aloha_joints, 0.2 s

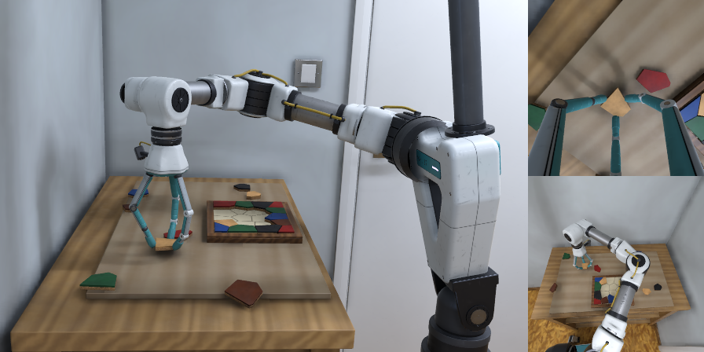R joints 113 34 -95 85 -80 93 36, 606 -97 40, 0 0 -100, -97 -25 0, 41, tips 0 -27 199, 23 13 200, -24 13 199. Torso joints 214. Base. Camera 550 1040 476, -12 -96 -25, -99 11 4
[1.970, 0.589, -1.662, 1.476, -1.396, 1.623, 0.626, 0.23, 0.000, -0.027, 0.199, 0.023, 0.013, 0.200, -0.024, 0.013, 0.199, 0.214, 0.000, 0.000, 0.000]

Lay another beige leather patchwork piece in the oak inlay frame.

[2.005, 0.638, -1.630, 1.540, -1.376, 1.665, 0.501, 0.15, 0.000, -0.024, 0.199, 0.017, 0.011, 0.198, -0.018, 0.011, 0.198, 0.214, 0.000, 0.000, 0.000]
